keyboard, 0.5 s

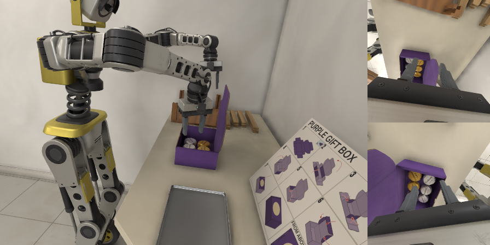R 65 319 772, 2 99 15, -93 7 -35, 53. L 153 221 1110, 12 98 -19, 98 -14 -11, 51. Base. Camera 1311, 3 35 93, 100 -10 0

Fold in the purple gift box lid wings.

R> d32 r46 s71 i15 e23 j3 x6 L> d21 f19 s14 k10 j5 x3
